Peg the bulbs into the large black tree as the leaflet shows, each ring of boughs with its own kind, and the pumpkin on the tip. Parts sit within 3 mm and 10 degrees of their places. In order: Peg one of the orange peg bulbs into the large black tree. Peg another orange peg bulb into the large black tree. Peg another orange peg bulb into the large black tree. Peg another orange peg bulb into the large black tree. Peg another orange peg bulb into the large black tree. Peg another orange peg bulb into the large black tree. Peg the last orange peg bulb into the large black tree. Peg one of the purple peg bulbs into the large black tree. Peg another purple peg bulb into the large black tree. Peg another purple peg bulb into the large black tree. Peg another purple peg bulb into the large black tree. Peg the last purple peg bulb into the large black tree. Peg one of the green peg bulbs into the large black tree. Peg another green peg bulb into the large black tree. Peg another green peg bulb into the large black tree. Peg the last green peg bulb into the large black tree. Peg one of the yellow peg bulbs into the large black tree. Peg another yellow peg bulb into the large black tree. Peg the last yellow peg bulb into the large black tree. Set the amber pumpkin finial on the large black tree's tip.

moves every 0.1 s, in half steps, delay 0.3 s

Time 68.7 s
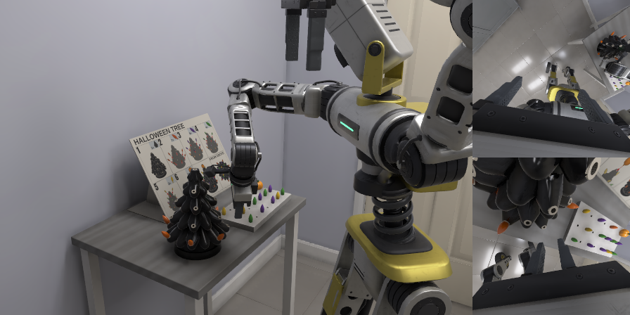C520 R504640533496594533495466594026e512564582 L527522424500600500486500599110e578499385

R522506600482526486500
R522506600482526486500
R521506601482526486500
R520508599482526486500
R517508599482526486500
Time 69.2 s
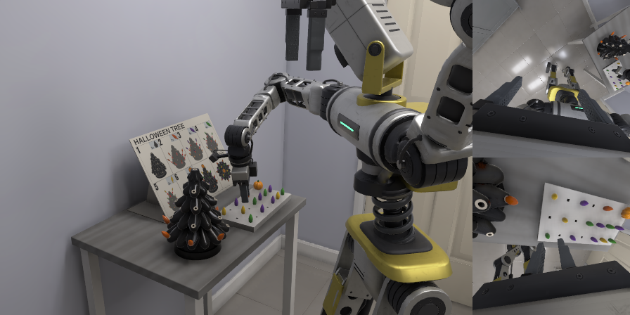C520 R510641557514598517513482597026e537563602 L527522424500600500486500599110e578499385

R512510599482524486500
R507512599482524486500
R503514596485524486500
R495516582489518491500
R491520563494510495500
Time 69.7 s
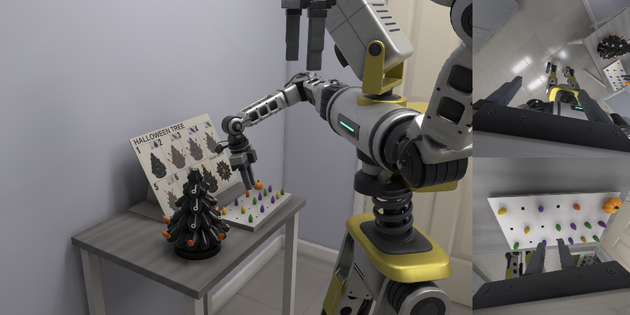C520 R514644586530595492537497593026e562564609 L527522424500600500486500599110e578499385

R492522537498504497500
R497520517
R499514506
hold
hold
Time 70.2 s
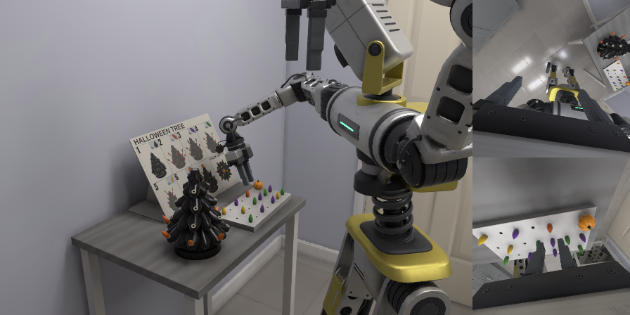C520 R513649601534593483546500589026e559564609 L527522424500600500486500599110e578499385

hold
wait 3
R500524500
R500544500
R500546500
R500536500
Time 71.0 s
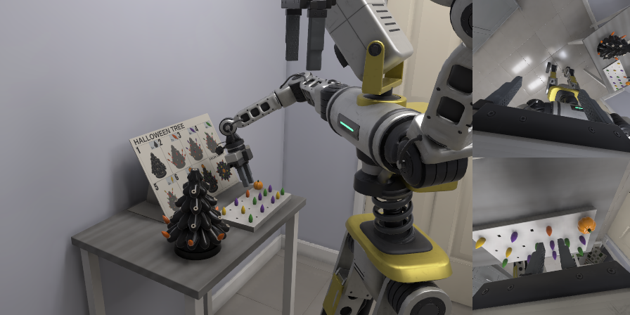C520 R513650601533593483546500589026e558564609 L527522424500600500486500599110e578499385

R500522500
R500510500
hold
hold
R500500500500500500474
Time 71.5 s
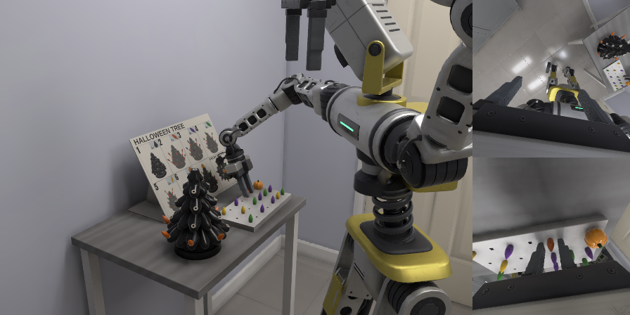C520 R513659601534593483546500589026e553565608 L527522424500600500486500599110e578499385

hold
hold
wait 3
R500480500
R500460500
R499454496501500502500
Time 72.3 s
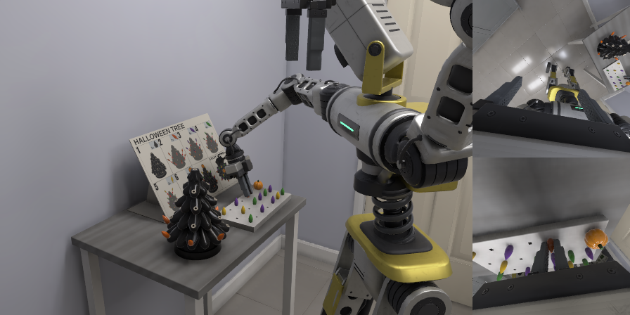C520 R513660601533593483546500589012e553566608 L527522424500600500486500599110e578499385

R496460488500500503500
R490466465499500508500
R484472440498498514500
R479474419497496520500e520502500
R474476405498496524500e516504501
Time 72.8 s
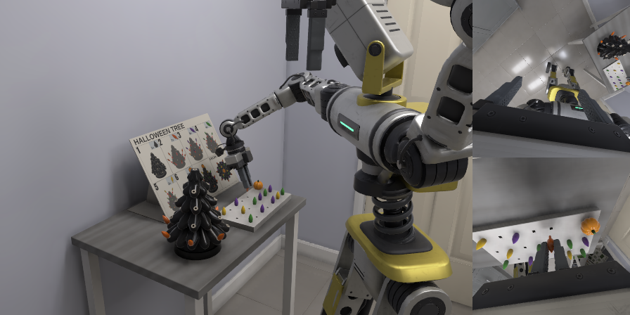C520 R512649598530594483546502589012e559564609 L527522424500600500486500599110e578499385

R474480398497496527500e509502499
R474480395495496528500e499500498
R476482394495496528500e489500498
R478486395497496527500e478500496
R481488395497494527500
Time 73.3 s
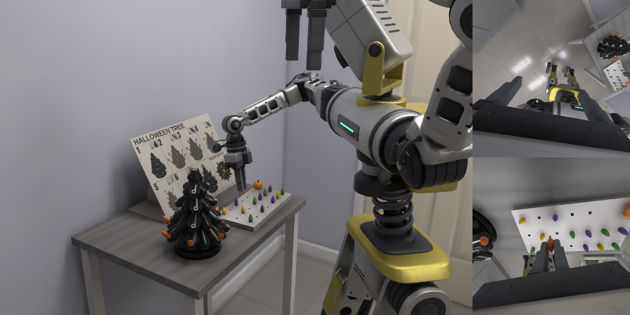C520 R506644576512598482541511590012e562564609 L527522424500600500487500599110e578500385

R483490394497494527500
R487494393497496527500
R492498397496496525500
R495504415497498520500e436500482
R496508436497498512500
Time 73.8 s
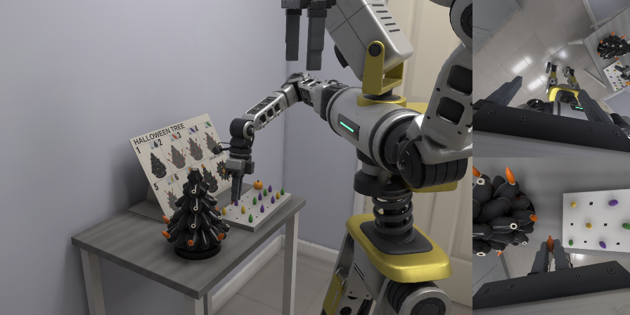C520 R500640547488597481533522592012e555564608 L527522424500600500486500599110e578499385

R495512462
R498518484
R498512497
R499506498
hold
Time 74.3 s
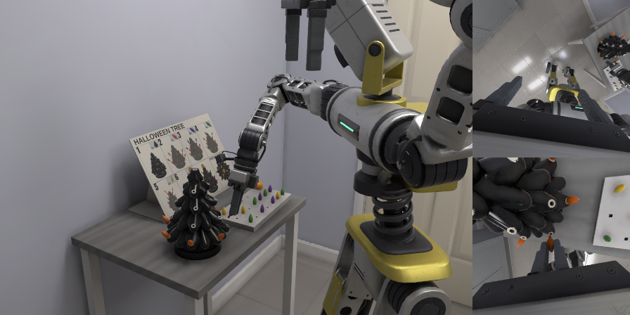C520 R499643529477595478528528592012e539565603 L527522424500600500486500599110e578499385

hold
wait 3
R504510499
R506518498
R503516498
R499510498
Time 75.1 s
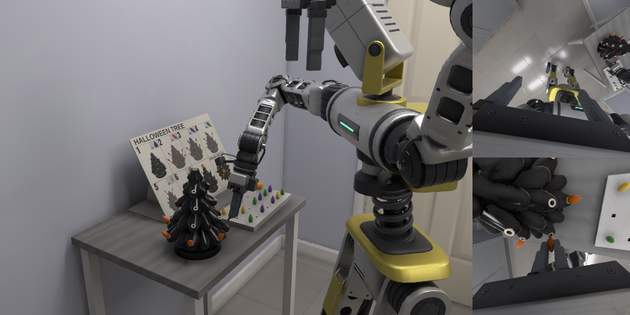C520 R499644529477595478528528592012e538565603 L527522424500600500486500599110e578499385

R494510499
R492512499
R490514497
R489516498
hold
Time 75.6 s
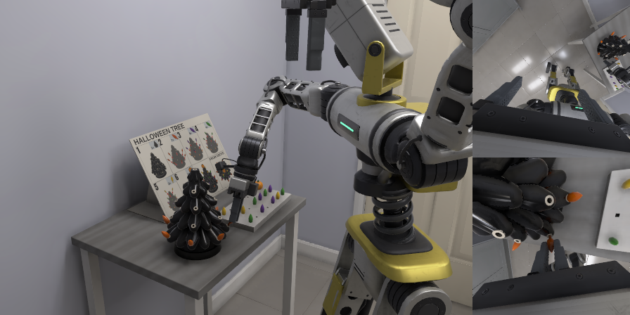C520 R499648529477595478528528592012e537566602 L527522424500600500486500599110e578499385

hold
R498502501
hold
R498502501500500500514
hold
hold
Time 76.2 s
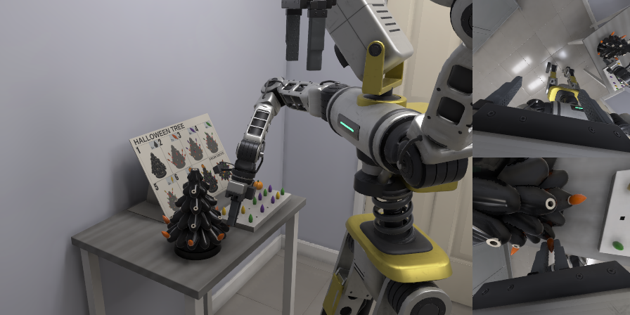C520 R497650528477595478528528592012e535567601 L527522424500600500486500599110e578499385

hold
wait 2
R513482501
R525464504
R528460505
R522468506
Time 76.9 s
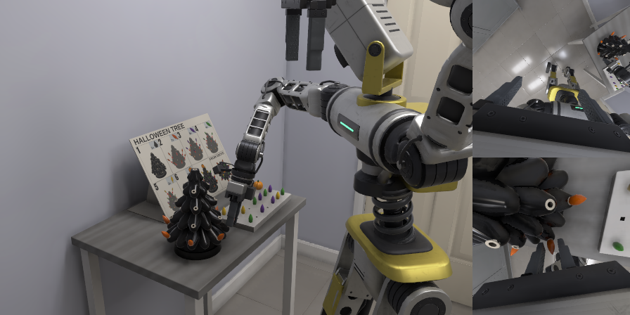C520 R497650529477595478528528592026e536567602 L527522424500600500486500599110e578499385

R511480519500502497500
R502490538503504493500
R492498565506506488500
R487504585508508484500
R486508597508510480500
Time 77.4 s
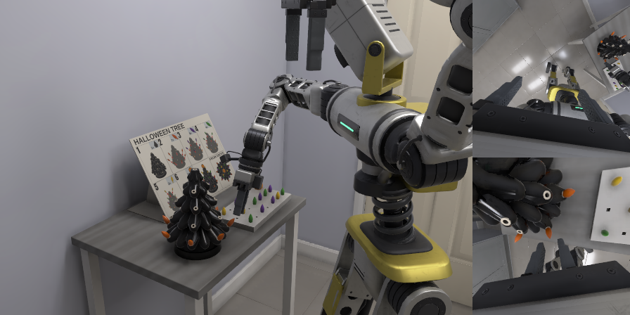C520 R503642531477595478528528592026e543565605 L527522424500600500486500599110e578499385

R486508601508510480500
R489510604509510479500
R494512605509510479500
R502514602508510477500
R507516599509510479500
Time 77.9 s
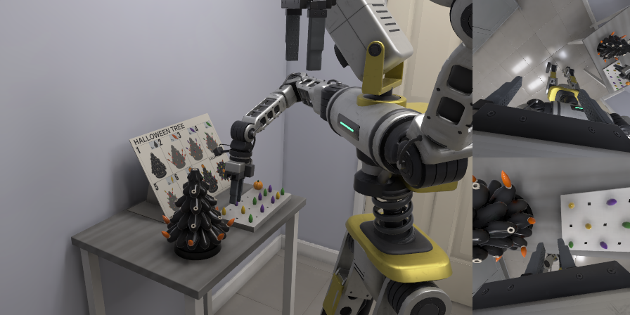C520 R500642553490598485538517591026e554564608 L527522424500600500486500599110e578499385

R511518583508508484500
R511518563505506489500
R508518536503502493500
R503518515
R501514504
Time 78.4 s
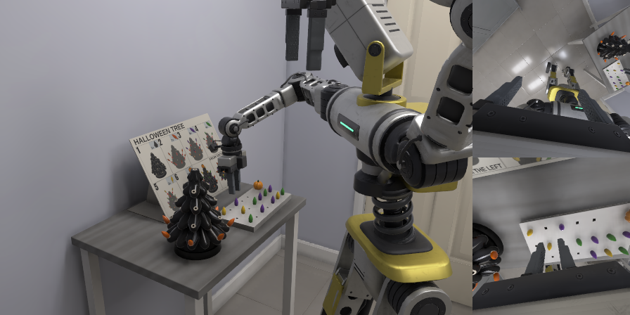C520 R501647581509599493549502587026e558564609 L527522424500600500486500599110e578499385

R500508503
hold
hold
hold
hold
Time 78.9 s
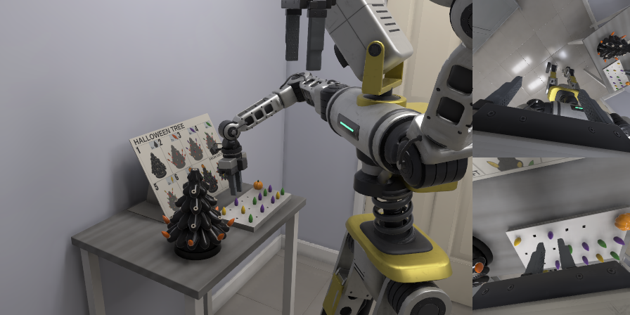C520 R502650584511599493549500587026e557564609 L527522424500600500486500599110e578499385

hold
R500522500
R502544499
R502546499
R500536500
R500522500
R500510500
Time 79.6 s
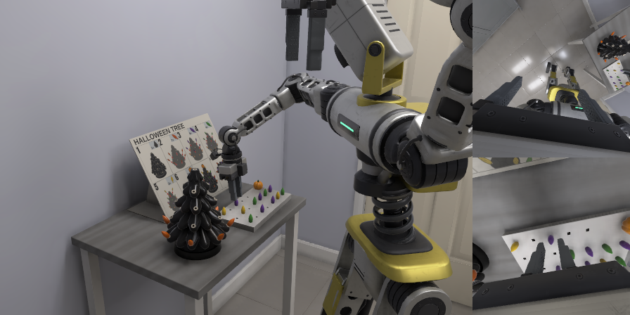C520 R502656584511599493549500587026e555565608 L527522424500600500486500599110e578499385

hold
hold
R501500502502502499474
hold
R500500500500500500500
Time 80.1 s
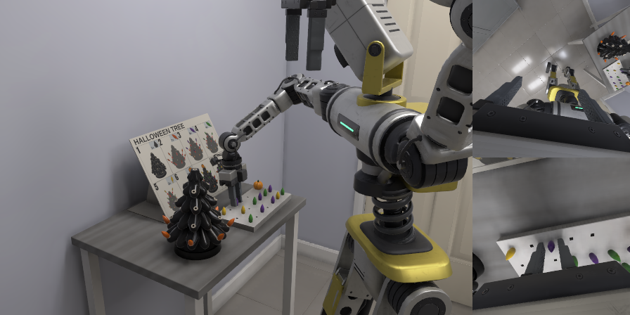C520 R502660584511599493549500587026e553565608 L527522424500600500486500599110e578499385

hold
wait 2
R500478500
R499452498498500501500
R497434490494500505500
R496428478485502511500
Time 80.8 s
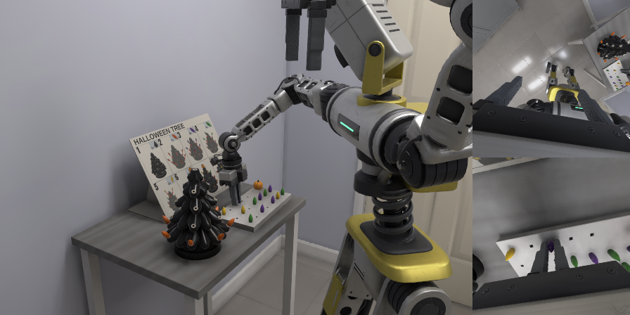C520 R502660584511599494549500587012e553565608 L527522424500600500486500599110e578499385

R488424457477502516500
R483424436471502521500
R473436418469504522500
R465452407466504522500
R459468402466502522500
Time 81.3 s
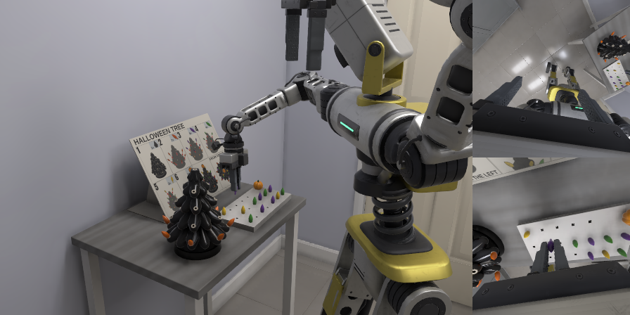C520 R501643579503599484550512586012e563563609 L527522424500600500486500599110e578499385

R459478402468502523500
R463490414472504520500
R469498429479504515500
R478508452487502509500
R489516474
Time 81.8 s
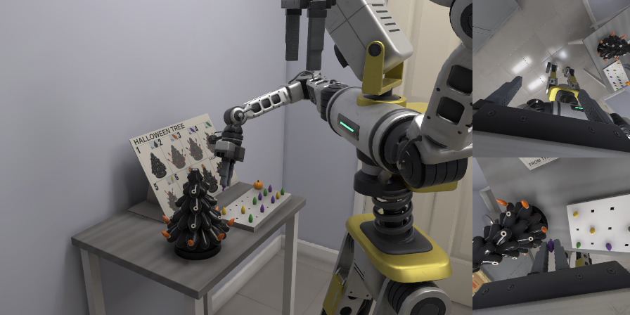C520 R490631553481587454545549575012e562563609 L527522424500600500486500599110e578499385

R496514488
R499508496
R499502498
hold
hold
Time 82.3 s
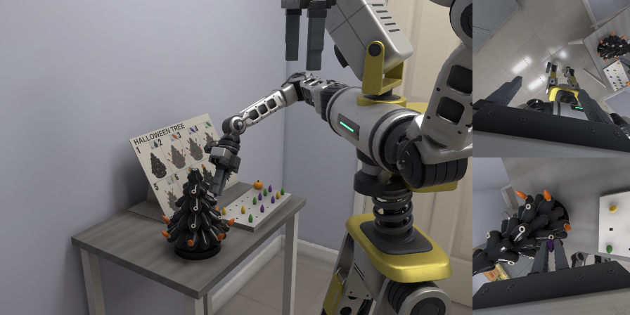C520 R486633544476582448543557570012e557564609 L527522424500600500486500599110e578499385

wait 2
R499508496
R499516491
R497518490
R494514492
R493514490
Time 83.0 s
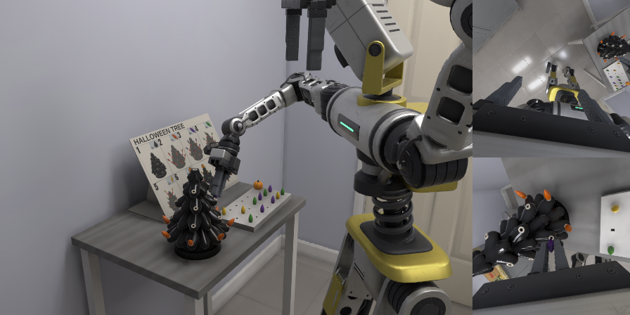C520 R486634543476582448543557570012e556564609 L527522424500600500486500599110e578499385

R494514492
R496510495
R499504498
hold
hold
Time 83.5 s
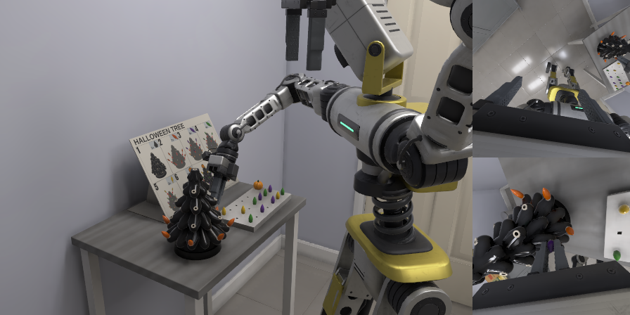C520 R485638540476582448543557570012e552565608 L527522424500600500487500599110e578499385

R499502498500500500514
hold
hold
hold
hold
hold
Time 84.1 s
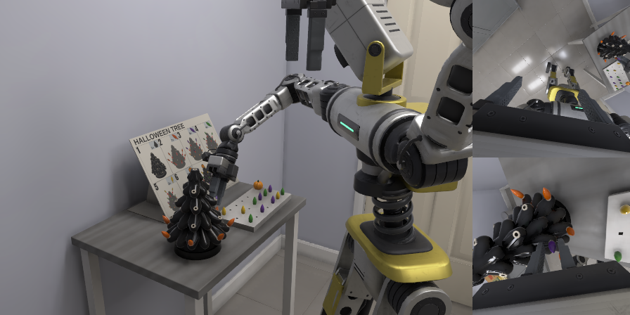C520 R485639540475582448543557570026e552565607 L527522424500600500486500599110e578499385

R508482511
R516462523
R523452528502500499500
R527454530505498496500
R540464535511498492500e551502505 Le500500500
R558480542521500488500
R571500550527500483500
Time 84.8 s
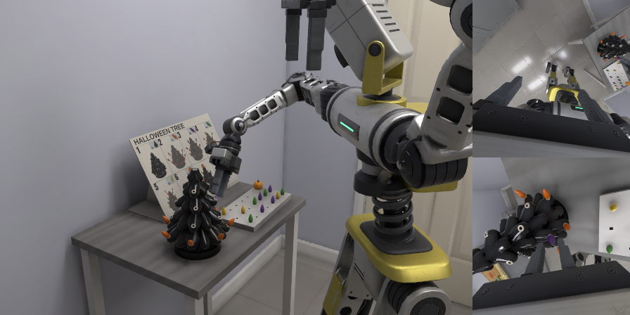C520 R488632544476582449543557570026e559563609 L527522424500600500486500599110e578499385

R577520556530498481500
R574538555530498481500
R569550554530498481500
R565558552529498479500
R561562547530500481500e498498501
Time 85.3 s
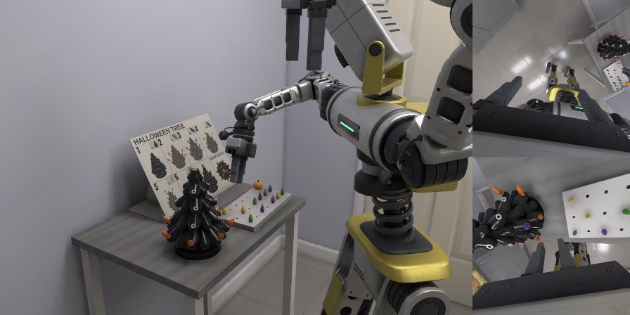C520 R503629556486593465548537580026e572563610 L527522424500600500486500599110e578499385

R551558540526500484500e494500502
R539550531519498489500e490500503
R524538520511500492500e487500502
R511528509505500496500
R502516503
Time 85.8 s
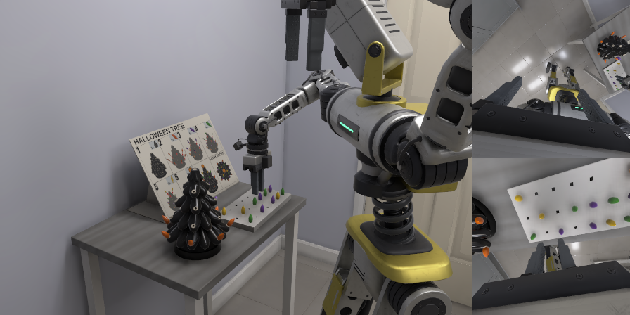C520 R520643569503600491551506586026e575562610 L527522424500600500486500599110e578500385

R500508500
hold
hold
hold
hold
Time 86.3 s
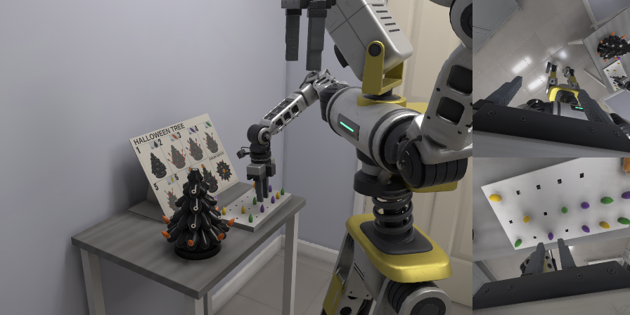C520 R523650572507600496551500586026e573562610 L527522424500600500486500599110e578499385

hold
R500522500
R500544500
R500548500
R498536501
R500522500
R500510500
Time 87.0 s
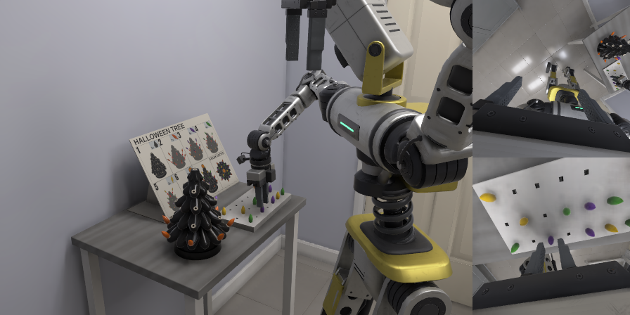C520 R523657571507600496551500586026e568563610 L527522424500600500486500599110e578499385

hold
hold
R500500500500500500474
hold
hold
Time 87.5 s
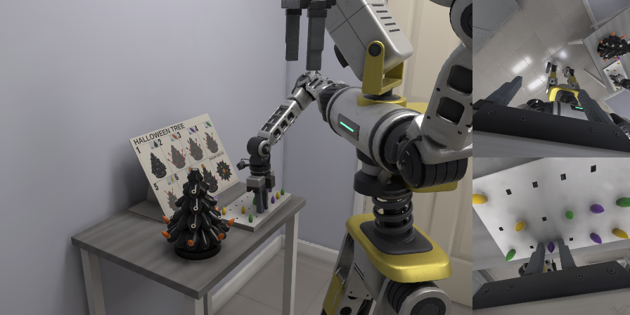C520 R523660572507600496551500586026e566563610 L527522424500600500486500599110e578499385

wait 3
R500480500
R500462500
R496460498
R488466494499500498500
R467466485494500495500
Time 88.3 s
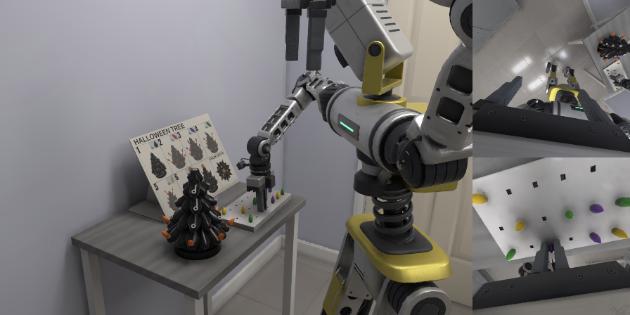C520 R523659572507600496551500586012e567563610 L527522424500600500486500599110e578499385

R445462475489500491500
R425460468483502487500
R414460463478502484500
R409460459477502485500
R408462458477502485500
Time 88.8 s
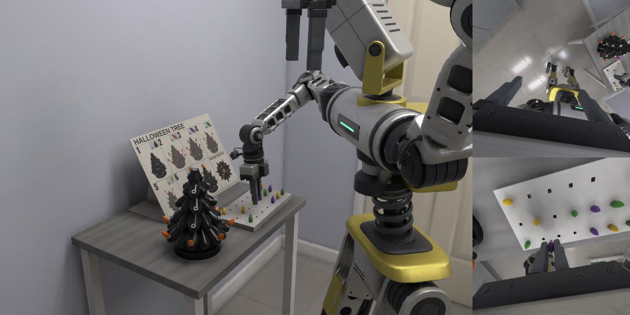C520 R517648569510599491551502586012e565563610 L527522424500600500486500599110e578499385

R406466459477502485500e402500467
R405470460478500484500
R403474464478502484500
R403480464477502485500
R407484466478502486500
